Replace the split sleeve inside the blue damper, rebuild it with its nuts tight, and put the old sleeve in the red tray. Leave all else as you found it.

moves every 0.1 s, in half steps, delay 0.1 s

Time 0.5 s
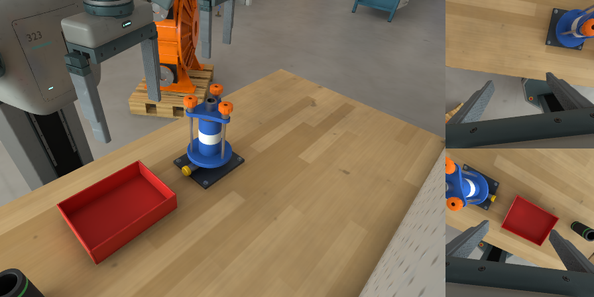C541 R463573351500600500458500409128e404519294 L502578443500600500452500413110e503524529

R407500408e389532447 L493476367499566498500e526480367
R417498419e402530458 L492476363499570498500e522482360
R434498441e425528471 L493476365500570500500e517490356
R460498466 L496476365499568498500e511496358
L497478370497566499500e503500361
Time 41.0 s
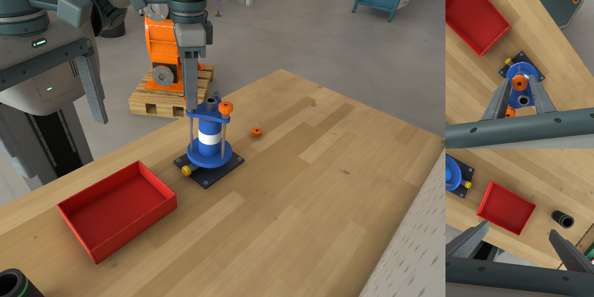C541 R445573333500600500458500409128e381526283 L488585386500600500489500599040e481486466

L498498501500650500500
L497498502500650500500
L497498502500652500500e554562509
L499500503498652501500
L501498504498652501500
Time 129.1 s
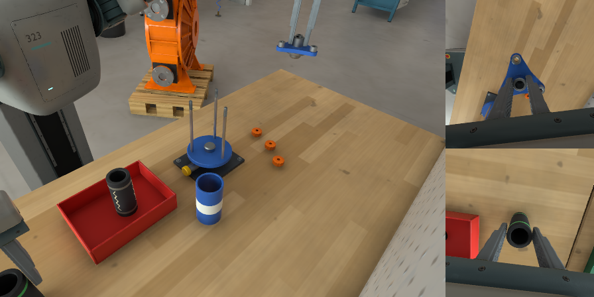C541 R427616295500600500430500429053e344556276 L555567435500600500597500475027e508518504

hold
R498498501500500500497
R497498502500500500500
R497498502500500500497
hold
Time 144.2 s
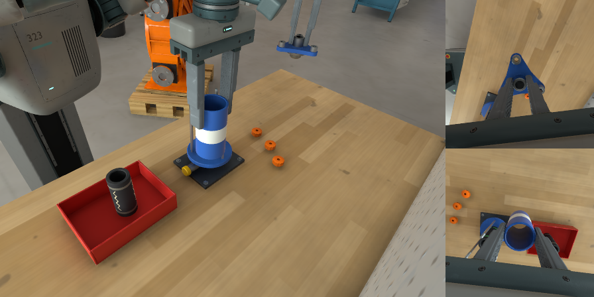C541 R500570356499600500430500429058e427517311 L555567435500600500597500475027e507518504

R495390585e522444572
R495404597e522448576
R496430609e528460578
R495462614e529472572
R494512603e532496551
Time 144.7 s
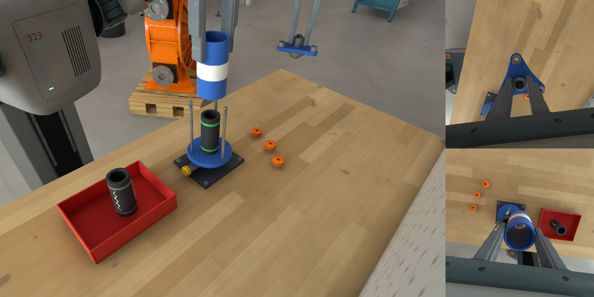C541 R500551375500600500430500429058e431505326 L555567435500600500597500475027e507518504

R494556581e532516527
R495592549e529536500
R496604522502500499500e525546483
R494590506e518542481
R493564500
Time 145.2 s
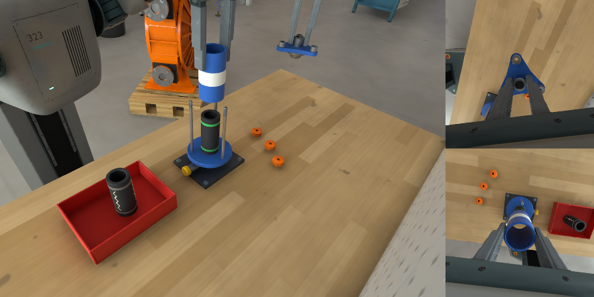C541 R499566389500600500430500429058e437507332 L555568435500600500597500475027e507518504

R494532499
hold
hold
hold
hold
R494496499
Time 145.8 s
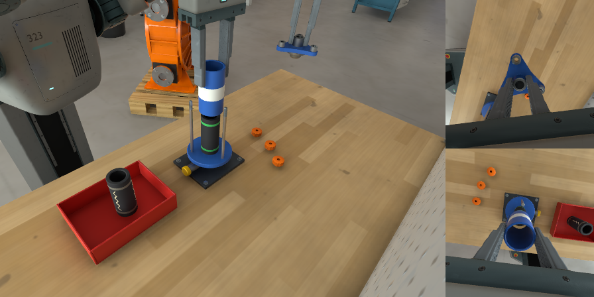C541 R499572389500600500430500429058e438511329 L555567435500600500597500475027e507518504

R494500499
R494506499
R496508498
R496510498
R497508499
R496508501
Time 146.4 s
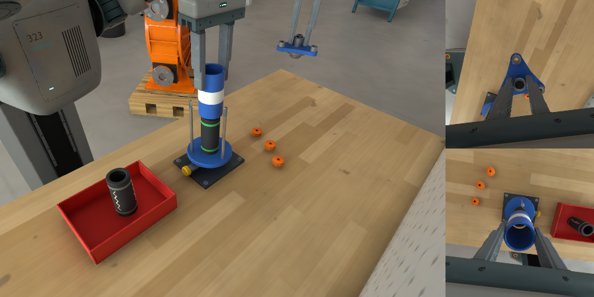C541 R499575389500600500430500429058e438512329 L555567435500600500597500475027e507518504

R496508501
R496508501
R494506499
hold
hold
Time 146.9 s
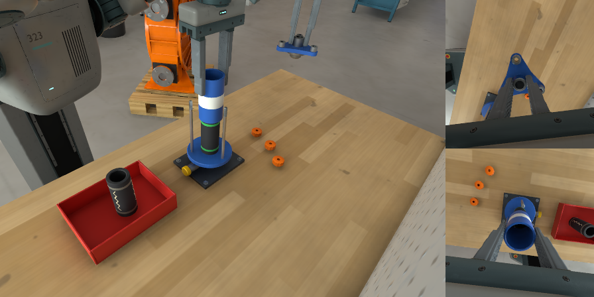C541 R499578389500600500430500429058e439513328 L555567435500600500597500475027e507518504

hold
R497508499
R497524499
R497552499
R496572498e516536492
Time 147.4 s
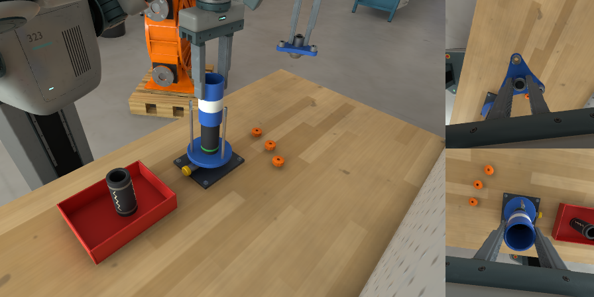C541 R499581389500600500430500429058e439515328 L555567435500600500597500475027e507518504

R494582499e518542491
R494578499e518542491
R496562501e516534494
R497546499
R496532501
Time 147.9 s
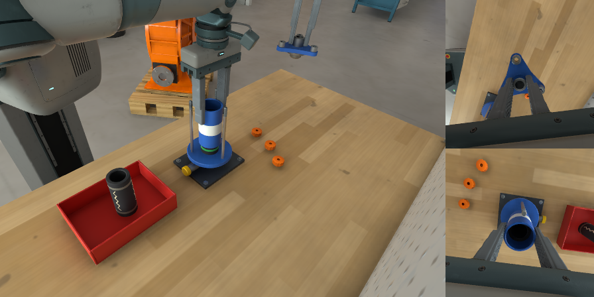C541 R499598389500600500430500429058e442522325 L555567435500600500597500475027e507518504

R494522499
R496518498
R496514498
R497508499
hold
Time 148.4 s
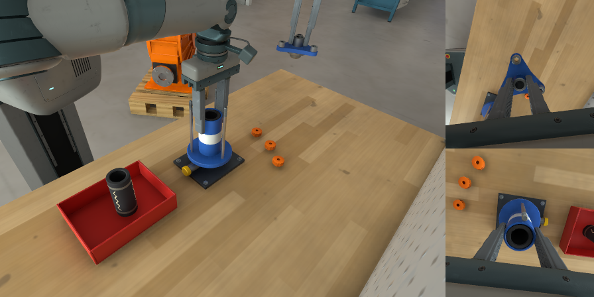C541 R499603389500600500430500429058e443525325 L555567435500600500597500475027e507518504

R496498501
hold
hold
R497494499500500500500
hold
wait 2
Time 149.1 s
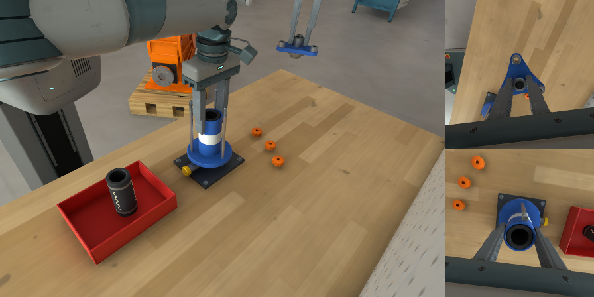C541 R499603389500600500430500429058e444526325 L555568435500600500597500475027e507518504

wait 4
R494498499500500500516
hold
hold
R497498499
R497496499
